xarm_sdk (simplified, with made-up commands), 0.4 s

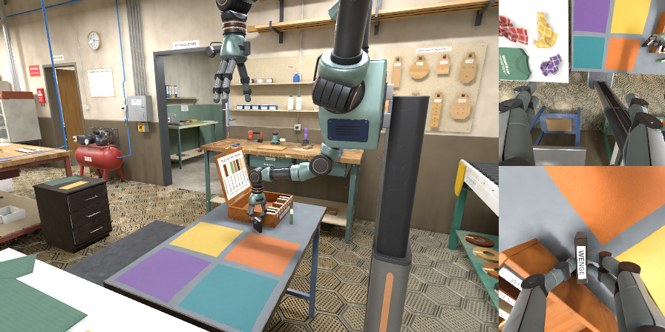R 484 -192 857, 0 0 -100, 59 81 0, 11, tips 0 -15 145, 12 14 146, -12 13 147. L 315 328 1462, 0 0 -100, 0 -100 0, 126, tips 0 75 145, 12 -74 147, -12 -74 147. Base. Camera -45 986 1458, 42 -87 -24, -90 -44 0
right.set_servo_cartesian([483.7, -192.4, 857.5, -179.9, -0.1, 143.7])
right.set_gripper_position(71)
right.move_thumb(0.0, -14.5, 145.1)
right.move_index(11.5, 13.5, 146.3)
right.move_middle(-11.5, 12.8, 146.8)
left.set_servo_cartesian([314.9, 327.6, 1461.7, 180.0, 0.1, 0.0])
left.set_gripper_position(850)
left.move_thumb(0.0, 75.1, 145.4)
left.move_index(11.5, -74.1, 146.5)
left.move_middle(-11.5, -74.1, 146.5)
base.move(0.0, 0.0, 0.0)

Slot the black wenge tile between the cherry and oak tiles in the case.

right.set_servo_cartesian([483.9, -192.5, 872.7, -179.9, -0.1, 143.7])
right.set_gripper_position(0)
right.move_thumb(0.0, 2.1, 137.9)
right.move_index(11.5, 1.9, 141.7)
right.move_middle(-11.5, -0.9, 141.1)
left.set_servo_cartesian([314.7, 327.7, 1461.8, 180.0, 0.1, 0.0])
base.move(-0.1, 0.0, 0.0)
